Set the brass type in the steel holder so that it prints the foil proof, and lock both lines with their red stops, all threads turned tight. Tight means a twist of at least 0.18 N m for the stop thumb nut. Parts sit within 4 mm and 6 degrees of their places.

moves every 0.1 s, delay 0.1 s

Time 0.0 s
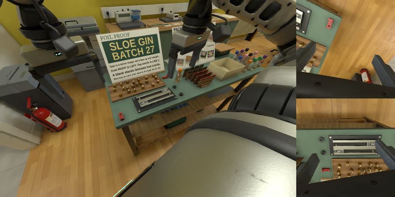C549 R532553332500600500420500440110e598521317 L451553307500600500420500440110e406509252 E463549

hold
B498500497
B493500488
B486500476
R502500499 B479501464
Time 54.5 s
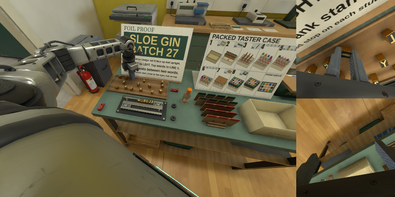C553 R604551232500600500416500554110e614519164 L477607373500600500557500418017e424544324 E531552

L503476483500508500500
L506485469500515500500
L509493456500522500500
L510498447500526500500
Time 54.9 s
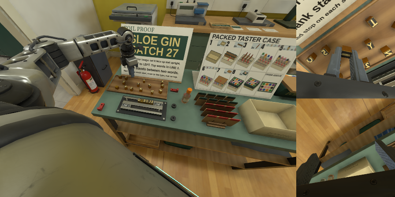C553 R604551231500600500416500554110e614519164 L478597365500600500546500411018e420541322 E531552

L510500445499527500500
L511501445499527500500
L511502445499527500500
L510503451499524500500
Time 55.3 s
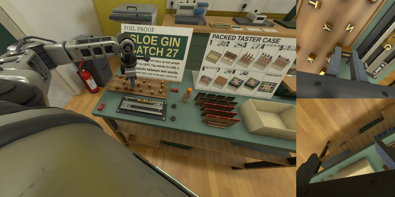C553 R604551232500600500416500554110e614519164 L482596342500600501508501400018e414540319 E532552

L508506462499519500500
L505506476499512500500
L502503490
hold
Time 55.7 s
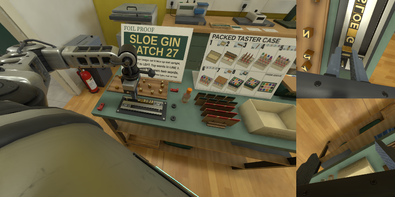C553 R604551232500600500416500554110e614519164 L485598325500600500479500402018e413541318 E531552

hold
L501507500
L502513500
L501513500
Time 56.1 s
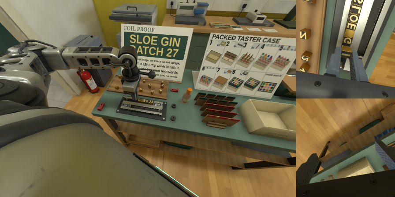C553 R604551231500600500416500554110e614519164 L485599325500600500479500402018e413542318 E531552

L501511501
L501509500
L501507499
L501504500
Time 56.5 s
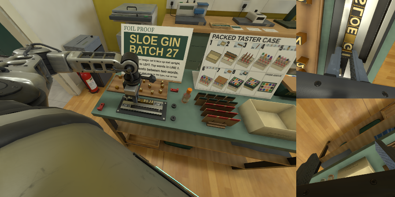C553 R604551231500600500416500554110e614519164 L486605325500600499479500402018e414544318 E531552

hold
hold
L501500500500500500507
hold
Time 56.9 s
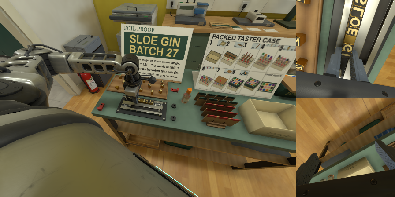C553 R604551231500600500416500554110e614519164 L486606325500600500479500402018e414544318 E531552

hold
hold
L499495500
L499485500
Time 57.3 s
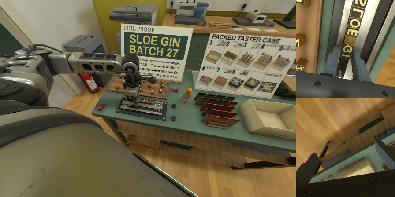C553 R604551231500600500416500554110e614519164 L486605324500600500479500402025e415544318 E531552

L501481503501506500500
L502485508500516500500
L503490515500529500500
L505495522500542500500
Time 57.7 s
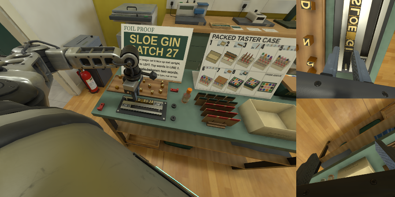C553 R604551232500600500416500554110e614519164 L487599327500600500463500407025e415542319 E531552

L506499525500549500500e510497507
L506500526500551500500e510497507
L506500526500551500500e511498507
L506501526501551500500
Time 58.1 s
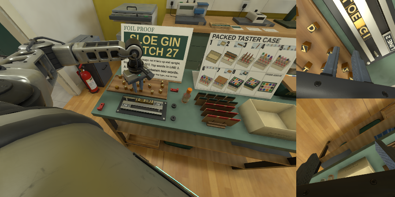C553 R604551231500600500416500554110e614519164 L490598338500600500410500456025e418541322 E531552

L506505523501546500500
L504511517500535500500
L502512511500522500500
L500506505501510500500
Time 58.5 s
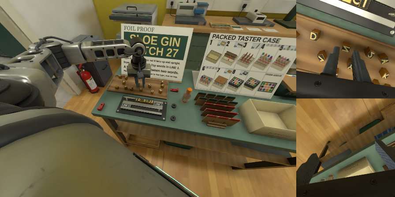C553 R604551231500600500416500554110e614519164 L492601347500600499401500515025e423541324 E531552

hold
hold
hold
L500505500
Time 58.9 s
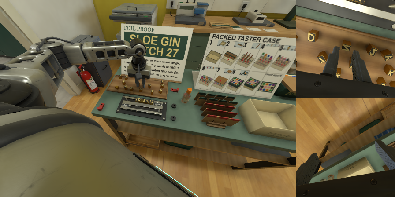C553 R604551231500600500416500554110e614519164 L492602348500600500402500520025e424542324 E531552

L500511500
L500515500
L500516500
L500510500
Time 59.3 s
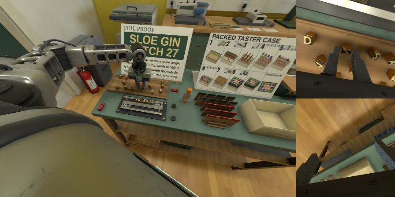C553 R604551231500600500416500554110e614519164 L492607348500600500402500520025e424543324 E531552

L500503500
hold
hold
L500500500500500500490
hold
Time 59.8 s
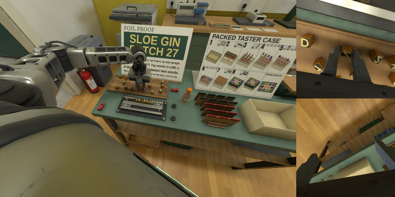C553 R604551231500600500416500554110e614519164 L492608347500600500402500520024e424544324 E531552

hold
hold
L500492500
L500477500
L499470497500494500500
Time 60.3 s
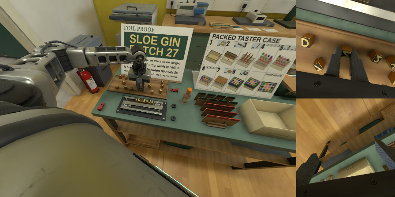C553 R604551232500600500416500554110e614519164 L492607347500600500402500520018e424544324 E531552

L497476492500484500500
L494486486499471500500
L491493480499458500500
L489498475500451500500
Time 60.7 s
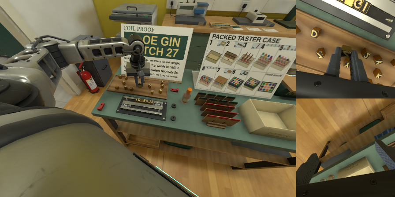C553 R604551231500600500416500554110e614519164 L490597344500600500400500496018e421541323 E531552

L489500474500449500500
L489501475499449500500
L489501475499449500500
L491502478500455500500
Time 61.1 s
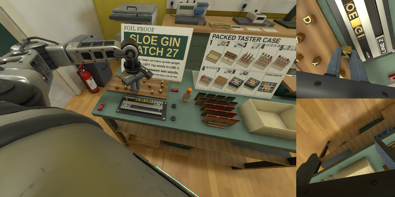C553 R604551231500600500416500554110e614519164 L485596333500600500430500428018e414540319 E531552

L493505483500465500500
L496506490499477500500
L498503496
hold
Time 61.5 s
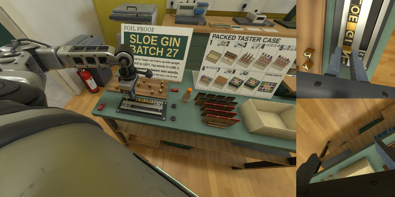C553 R604551231500600500416500554110e614519164 L482598326500600500477500403018e410540317 E531552

L500500500500500500500
hold
hold
L500506500e501498501
L500512500
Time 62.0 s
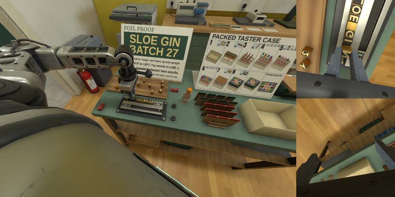C553 R604551231500600500416500554110e614519164 L482598326500600500479500402018e410540316 E531552

L501513500
L501511499
L501509500
L502507500
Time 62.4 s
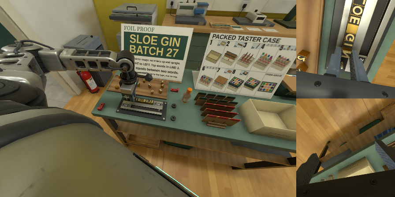C553 R604551231500600500416500554110e614519164 L482604325500600500479500402018e411541317 E531552

L502504500
L501501500
hold
hold
L501500500500500500507
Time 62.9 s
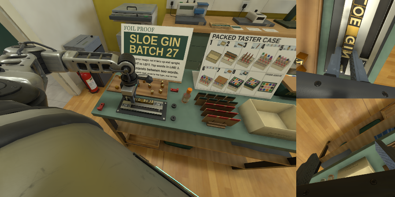C553 R604551231500600500416500554110e614519164 L482606325500600500479500402018e411542317 E531552

hold
hold
hold
L500495500
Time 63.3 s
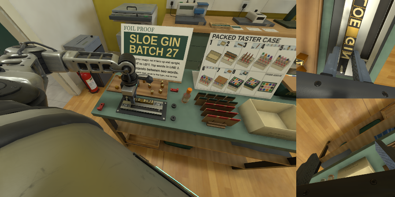C553 R604551231500600500416500554110e614519164 L483606325500600500479500402025e412542317 E531552

L500485500
L506481503500495500500
L517484508500487500500
L532490515500477500500
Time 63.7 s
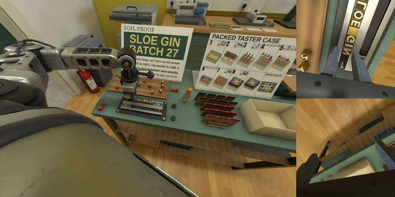C553 R604551231500600500416500554110e614519164 L485600326500600500485500401025e412541318 E531552

L546495522500467500500
L554499526500462500500
L556500526500460500500
L550504523501464500500
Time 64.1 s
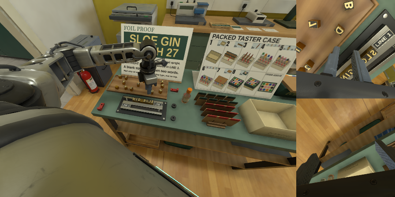C553 R604551231500600500416500554110e614519164 L505598336500600499534499406025e431546326 E531552

L538511518501472500500
L523513511501483500500
L510508505501493499500
L502502501
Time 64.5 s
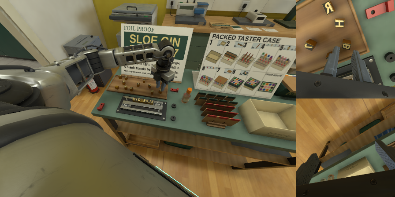C553 R604551231500600500416500554110e614519164 L520601342500600500565500424025e449550328 E531552

hold
L499500500500500500500
L499503500
L499507500500499500500
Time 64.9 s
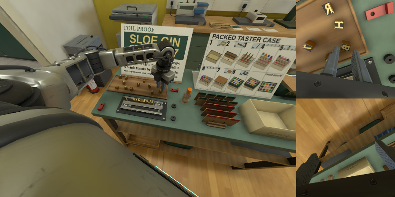C553 R604551231500600500416500554110e614519164 L520602342500600500566500425025e449550328 E531552

L500512500
L500516500500499500500
L500514500
L500507500
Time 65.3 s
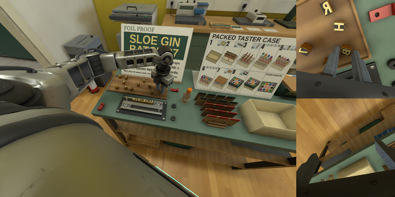C553 R604551231500600500416500554110e614519164 L520607342500600500567500426025e449552328 E531552

hold
hold
L500500500500500500490
hold
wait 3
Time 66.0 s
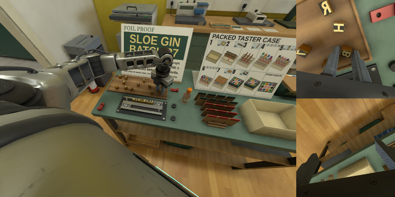C553 R604551231500600500416500554110e614519164 L520608342500600500567500426025e449553327 E531552

hold
L500497500
L500485500
L499472499500501500500
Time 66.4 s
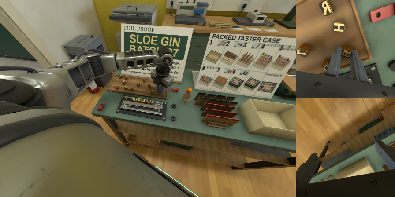C553 R604551231500600500416500554110e614519164 L520607342500600500567500426018e449553327 E531552

L495472490500509500500
L490479479500518500500
L484489467500529501500
L479497458500537501500
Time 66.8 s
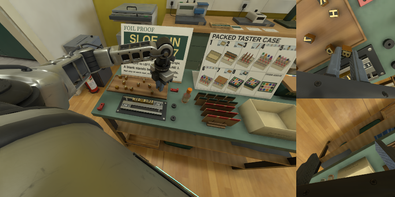C553 R604551231500600500416500554110e614519164 L517596336501600501551500414018e446549329 E531552

L477501453499540500500
L478501454499539500500
L482504462499533501500e485497497
L487507473499524501500
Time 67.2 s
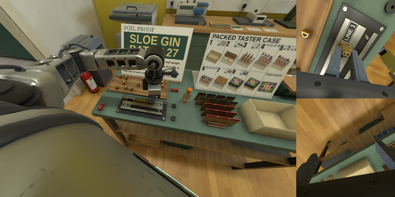C553 R604551231500600500416500554110e614519164 L507597316501600501495501400018e436548327 E531552

L493505486499512500500
L498502495
hold
L501500500500500500500
hold
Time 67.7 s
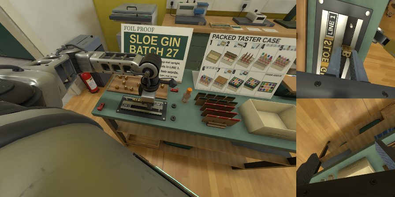C553 R604551231500600500416500554110e614519164 L504598311500600500479500402018e433548326 E531552

hold
L500507500
L500513500
L499513500
L499511500
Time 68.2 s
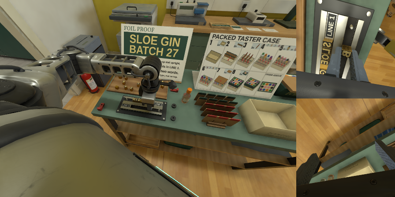C553 R604551231500600500416500554110e614519164 L504601311500600500479500402018e433549326 E531552

L500509500
L500507500
L500504500
hold
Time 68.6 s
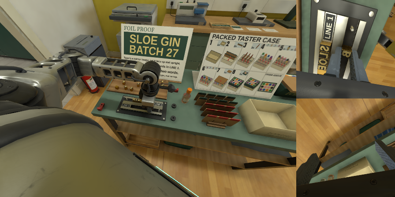C553 R604551231500600500416500554110e614519164 L504605311500600500479500402018e433551325 E531552

hold
L500500500500501500510
L500500500500501500507
hold
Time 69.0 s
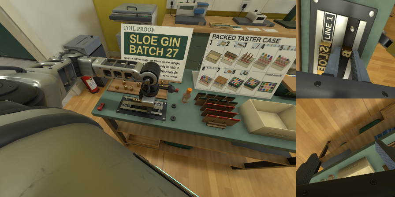C553 R604551231500600500416500554110e614519164 L504606311500600500478500402028e433551325 E531552

hold
L500495500
L500486500
L497482504500494500500
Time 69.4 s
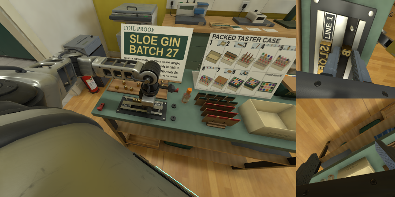C553 R604551231500600500416500554110e614519164 L504604311500600500478500402025e433550325 E531552

L492486509500484500500
L484491517500472500500
L477495524500460500500
L474497528500453500500
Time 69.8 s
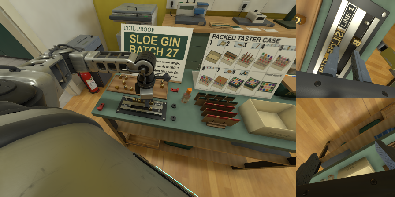C553 R604551231500600500416500554110e614519164 L499598317501600500510500401025e428547325 E531552

L473499529500452500500
L473500529500452500500
L473500529500451500500
L473500529500451500500
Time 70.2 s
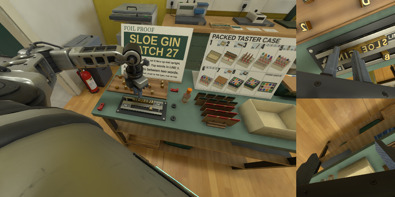C553 R604551231500600500416500554110e614519164 L487598330501600500575500433025e417543320 E531552

L473500530500452500500
L473502529500452500500
L473504529500451500500
L476507526500457501500e493493496
